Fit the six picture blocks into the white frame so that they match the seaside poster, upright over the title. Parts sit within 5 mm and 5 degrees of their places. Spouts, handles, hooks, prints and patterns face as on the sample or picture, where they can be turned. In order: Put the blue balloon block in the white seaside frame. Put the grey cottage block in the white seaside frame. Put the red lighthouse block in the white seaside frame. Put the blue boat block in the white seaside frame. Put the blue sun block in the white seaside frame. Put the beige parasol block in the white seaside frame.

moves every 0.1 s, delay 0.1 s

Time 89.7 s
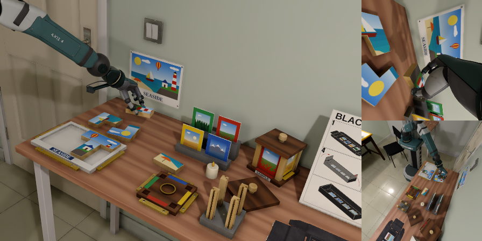C529 R471641520553583484530499595027t515517624i516574625m506544565e379550456

R454475481499498501500
R454476480500498501500m500501499
R454476480500498501500
R453477480500498501500
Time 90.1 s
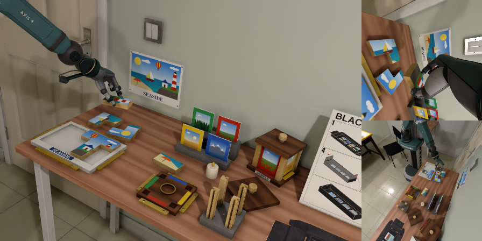C529 R454632512553583485527499596027t515517624i516574625m506544563e366532449

R453478480499498501500
R453479480499497501500
R453480480500497501500
R452482480500497501500
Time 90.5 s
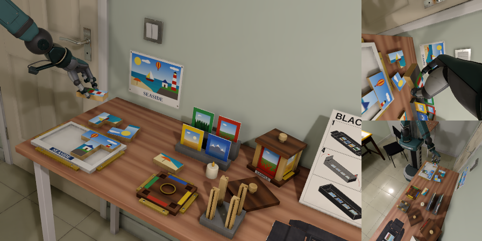C529 R431621503554583488523500597027t515517624i516574625m506545563e351519439

R453484480500497501500
R456487482499497501500
R464492486499497501500
R476499490
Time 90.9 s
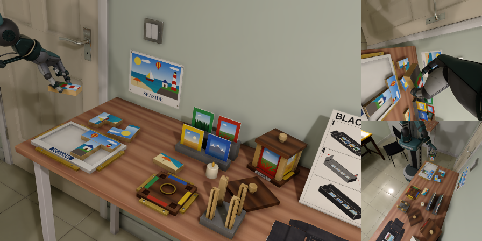C529 R412615495554584490518500598027t515517624i516574625m506545563e335511427

R488502495500499501500
R496501499
hold
hold
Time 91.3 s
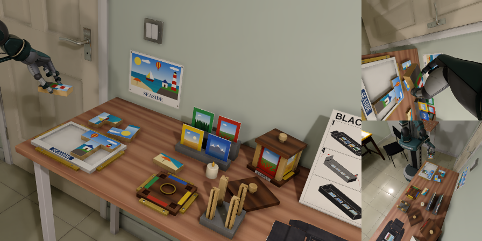C529 R407616493554584491517500598027t515517624i516574625m506545563e331510423

hold
R500500500 B501500500
B505500501
Rt502514498i500487498 B511500501
B518500502
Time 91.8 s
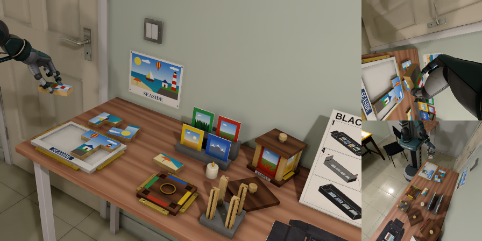C529 R408615492554584491517500599027t515517624i516574625m506545563e331510423

B524500503
B530500504
B535500504
B541500505
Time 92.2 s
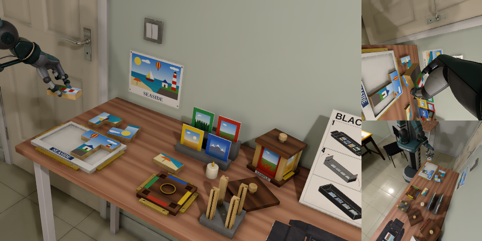C529 R417616487554584491516500599027t516517624i514574626m506545563e340510418

B546500506
B550500506
B554500506
B559500507
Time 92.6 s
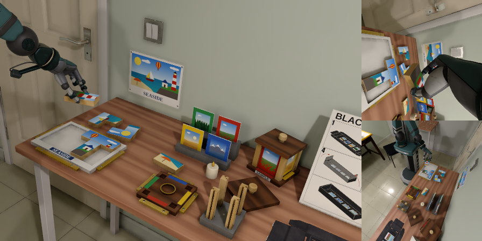C529 R434616479554584492515500599027t516517624i514574626m506545563e356510409

Rt499514497i502486497 B563501507
B566501508
B568501506
B570500506
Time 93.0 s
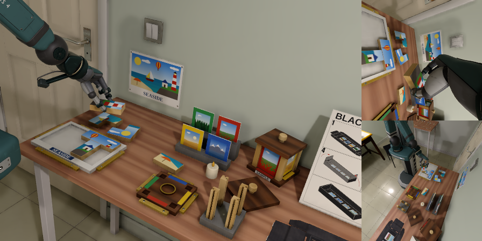C529 R456616469554584493513500599027t515517624i515574625m506545563e380510397

B572500507
B574501509
B575501509
B575501507
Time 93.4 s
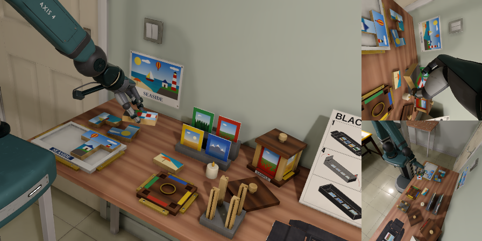C529 R482616457554584495510500599027t515517624i515574625m506545563e407510384

B575500507
B574500507
B573501508
B571501509
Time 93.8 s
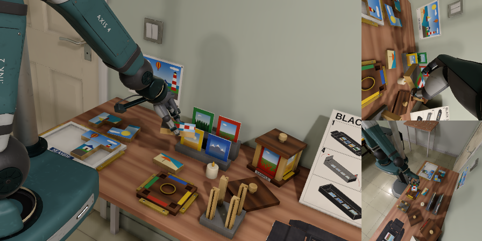C529 R510616445554584496508500600027t515517624i515574625m506545563e436510371

B569501507
B566500505
B563500506
B559500507
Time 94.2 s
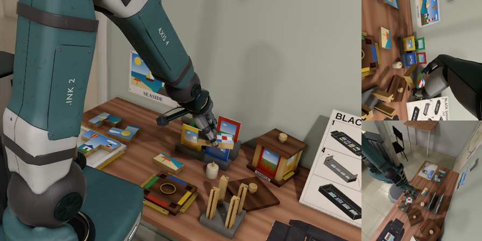C529 R535616435554584497506500600027t515517624i515574625m506545563e463510359

B556501507
B552500506
B547500504
B541500504
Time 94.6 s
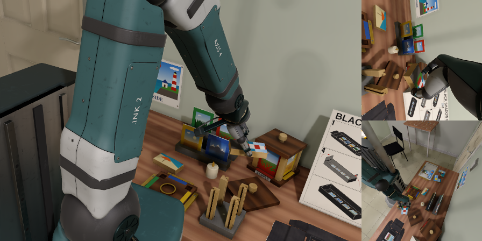C529 R555616428554584498504500600027t515517624i515574625m506545563e485510350

B536500505
B531500504
B525500503
B519500502
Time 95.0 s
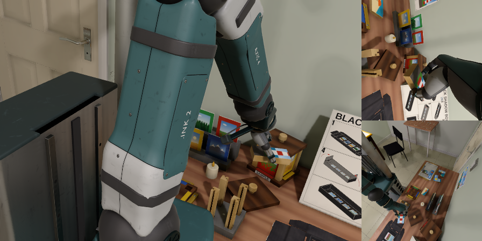C529 R566616424554584498503500600027t515517624i515574625m506545563e500510344

B513500501
B507500501
B502500502
B500500508
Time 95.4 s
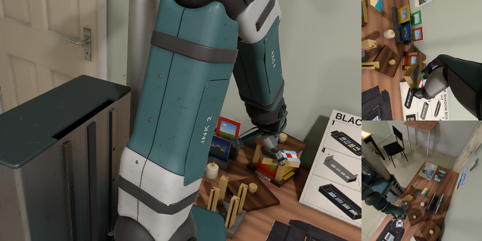C529 R571616422554584499503500600027t515517624i515574625m506545563e506510342

B499500518
B500500529
B500500538
R499500500 B500500547
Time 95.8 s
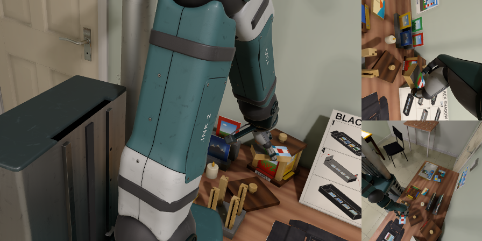C529 R566616428554584502497500600027t515517624i515574625m506545563e505510343

B500500555
R499500501 B500500562
B500500567
B500500573
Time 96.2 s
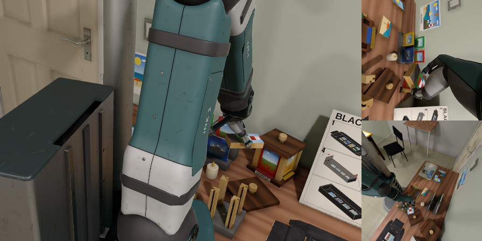C529 R549616440553584511480500598027t515517624i515574625m506545563e504510347

B500500577
B500500580
B500500582
B500500583
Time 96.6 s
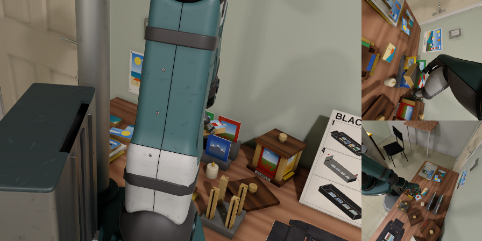C529 R523616453549584523458500591027t515517624i515574625m506545563e501510351

R499499500 B500500582
B500500580
B500500577
B500500574
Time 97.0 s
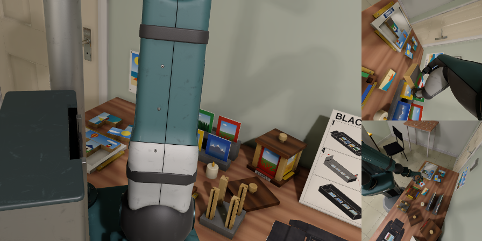C529 R498616459543584533439500580027t515517624i515574625m506545563e497510355

B500500568
B500500562
R501500500 B500500554
B500500546
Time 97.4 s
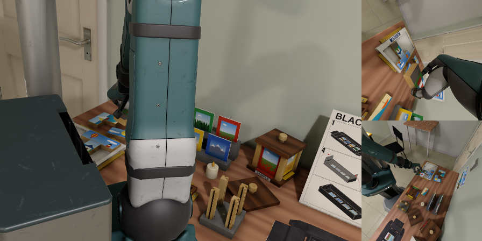C529 R472616459535584541424500565027t515517624i515574625m506545563e493510358

B500500538
B500500529
Rt499514498 B500500519
R501500499 B500500509
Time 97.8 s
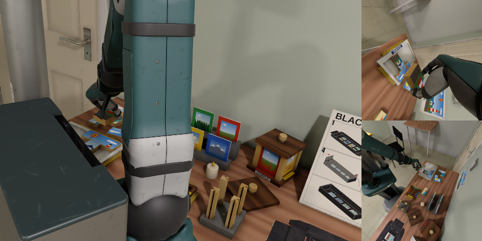C529 R457616457530584545417500556027t515517624i515574625m506545563e490510359

hold
R501499500
hold
hold
R498501502
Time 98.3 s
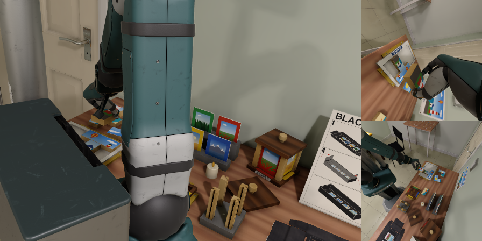C529 R456615457530584545416500555027t513517624i515574625m506545563e490510359

R496505505
R492517510500499500500
R488530515501498500500t502514498i502487498
R486540518501498500500
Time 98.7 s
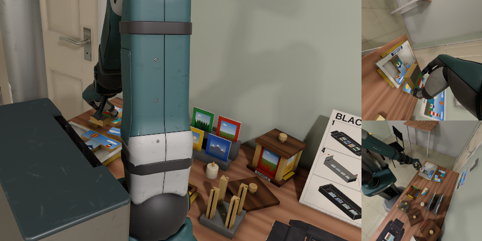C529 R455619459529584546416500554027t513517624i515574625m506545563e488511363

R485544518500498500500
R485546517500498500500
R485546516501498500500
R486544514501498500500
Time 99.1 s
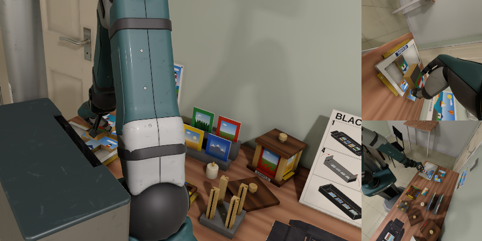C529 R449637467529584546415500552027t514517624i515574626m506545563e480519383

R488539511
R493529506501499500500
R497518501
R499508499
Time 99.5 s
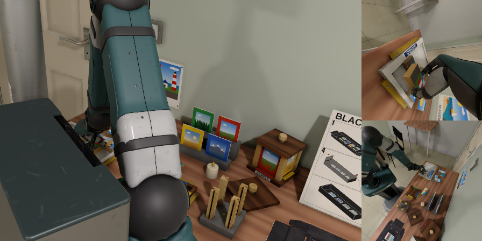C529 R444652471528584547414500551027t514517624i515574626m506545563e473530397

hold
hold
hold
R500503497499501501500
R500507495498502502500
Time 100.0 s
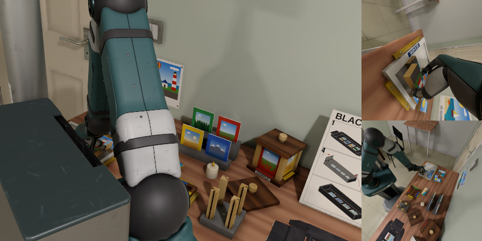C529 R444656471528583548413500550027t514517624i515574626m506545563e472531398

R500510497498502502500
R500510499
R500506502
R499502504501500500500t502514498
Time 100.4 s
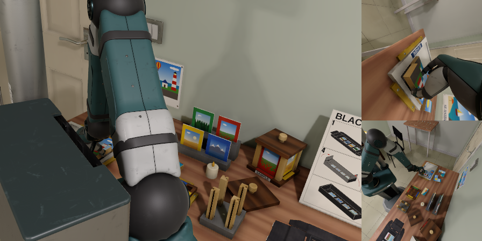C529 R444659470527585546415499552027t514517624i515574626m506545563e471533400

R499500504
R500500503501500500500
R501502500507500503500
R502503497514500506500
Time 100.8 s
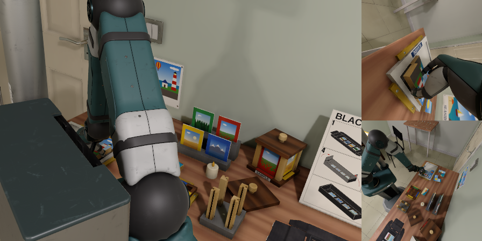C529 R444660472527584547415498552027t515517624i515574626m506545563e471534401

R503503495515500507500
R503503496512500505500
R502501498507500503500
hold
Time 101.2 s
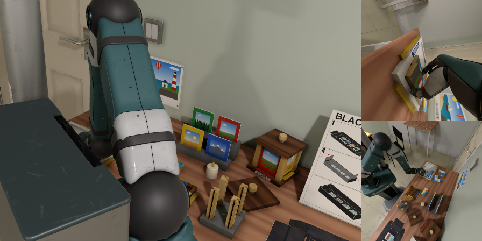C529 R444661471520576562416481550027t515517624i515574626m506545563e469539405

R500500500
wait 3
Rt501507499i501493499
Rt499500500i500499500
Rt500498500i500502500
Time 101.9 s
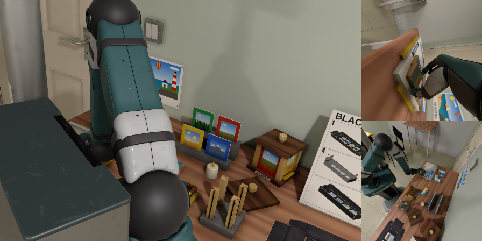C529 R444661471519575563416480550027t515517624i515574626m506545563e469539405

R500499500t500496500i500504500
R500494500t500490500i500511500m500499503
R500488502m500499506
R498481511499500499500t500495500i500506500
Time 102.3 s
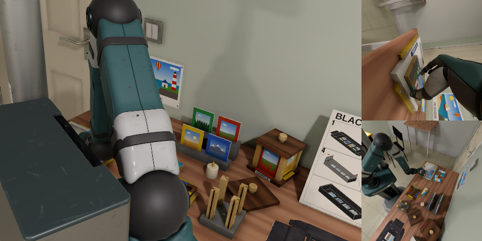C529 R444660471519575563416480550034t515513624i515579626m506544563e469539405

R495478524499500498500m500500506
R493480537499500496500t501502500m500500506
R492484544499499495500t500501500
R491488547498499495500t500501500m500500503
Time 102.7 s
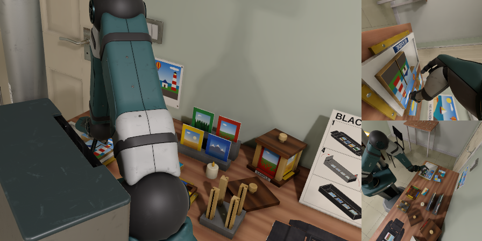C529 R442651483522575562415484550041t515508624i515585626m506543572e471535402

R490490548498499496500
R490492549498499496500
R490493549499499496500
R490495549499499496500
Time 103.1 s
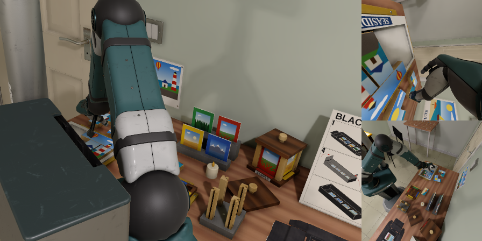C529 R438647504527575560414491550041t515509624i515585626m506543574e471539406

R491498548499499496500
R491501545498499496500
R491504540499499496500
R493507527500499498500
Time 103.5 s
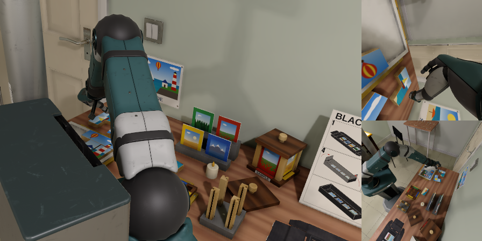C529 R434647524531575558413498548041t515509624i515585626m506543574e470551414

R496508514500499499500
R499505505
hold
R500500500
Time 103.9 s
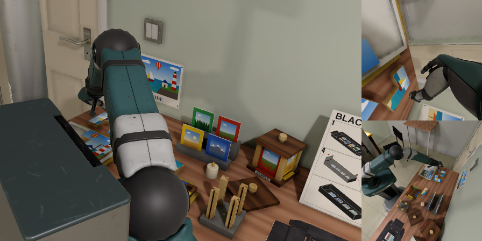C529 R433649530532575558412500548041t515509624i515585626m506543574e468559418

hold
hold
R499500500
hold
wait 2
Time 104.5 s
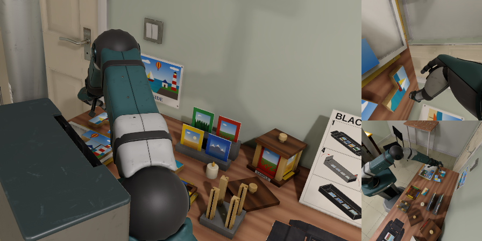C529 R433649530532575559412500548041t515509624i515585626m506543574e468559419

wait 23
R501504500
R501509500
R500515500
R500519500
R500521500
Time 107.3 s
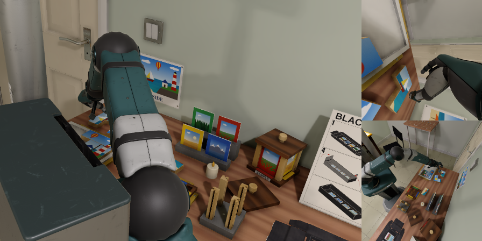C529 R433653530532575559412500548041t515509624i515585626m506543574e468561419

R500520500
R500516499
R500513499
R500509500
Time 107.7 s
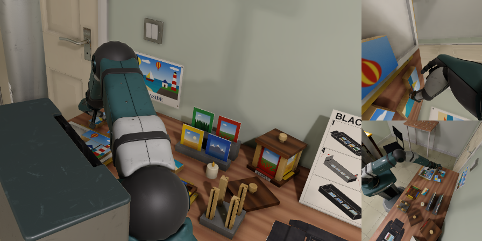C529 R433661530532575558412500548041t515509624i515585626m506543574e467567421

R500507500
hold
hold
hold
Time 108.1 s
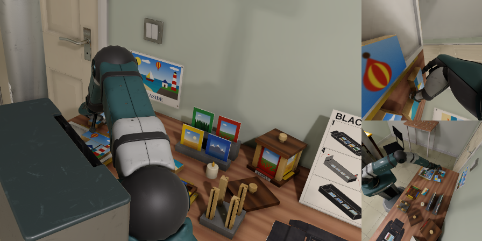C529 R433664530532575559412500548041t515509624i515585626m506543574e467569422

Rt500505500i500497499
hold
Ri500496500
Rt500504500i500495500
Ri500495500
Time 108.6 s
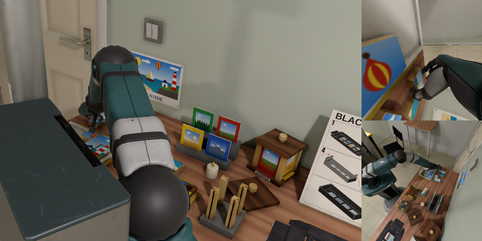C529 R433664530532575559412500548035t515513624i515582625m506543574e467569422

Rt500503500i500495500
Rt500503500i500495500
Rt500504500i500496500
Rt500499500i499500500
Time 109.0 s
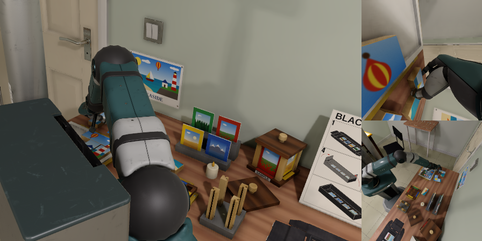C529 R433664530532575559412500548029t515516624i515576625m506543574e467569422

Rt500504500i500496500
Rt501509499i501491499m500500497
Rt501514498i502487498
R501500500499501500500m500500497
R502499501497502502500t501515497i501486497m500500497
R504499503494505504500t501514498m500500497
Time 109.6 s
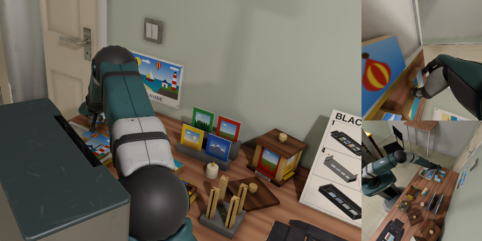C529 R433664530532575558412500548026t515517624i516574625m506543571e467569422

R506499506490509506500m500500497
R507498507488512508500m500500497
R507498507487514510500
R506498507488515510500m500500497
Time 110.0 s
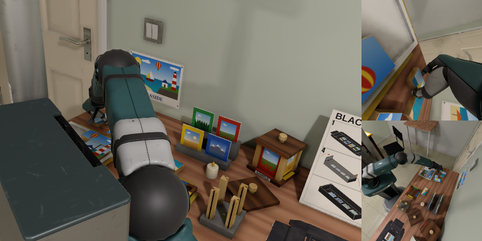C529 R435664532531586541420500560026t515517624i515574625m506544567e468571423

R506499507489515510500
R507499506490516510500
R507499506491517511500m500501498
R506499506492517511500
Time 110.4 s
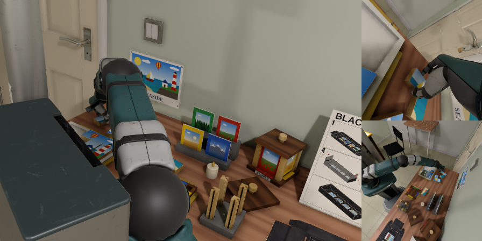C529 R438664534524595520436500577026t515517624i515574625m506544565e470577425

R505500505493517511500
R505500505494517511500
R506500505495518511500
R506500505496518512500
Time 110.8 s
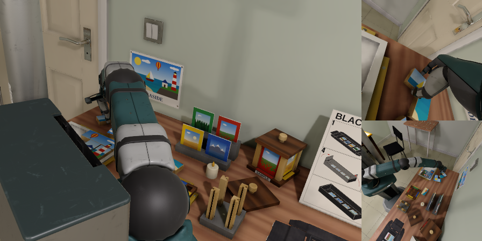C529 R440664535511599505458500591027t515517624i515574625m506545563e472584427

R506500505496518512500
R506500504497517512500
R506500504498517512500
R506500504499518513500
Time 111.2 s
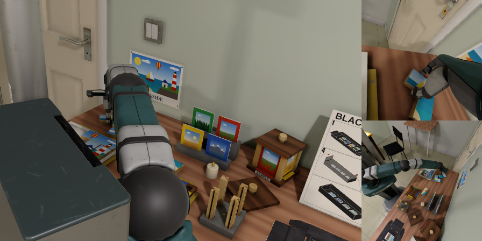C529 R442664537494600499483500599027t515517624i515574625m506545563e474586428

R505500504500518513500
R505501503500517513500
R505500503501516513500
R506501504502516514500
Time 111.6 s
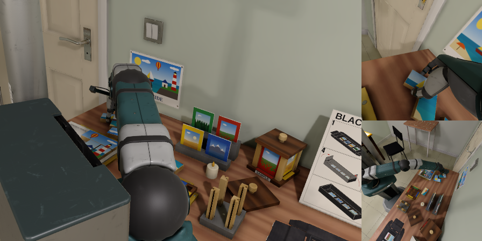C529 R443664539475597502509500600027t515517624i515574625m506545563e476584428

R506501504503516514500
R505501503503514513500
R504501502503511510500
R502497501502507507500
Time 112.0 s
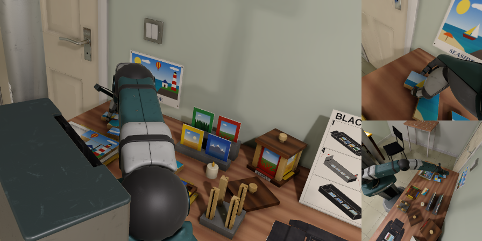C529 R445664541460591512529500596027t515517624i515574625m506545563e477580428

R501490501
R499478499
R498464497500499499500
R495454490500496497500
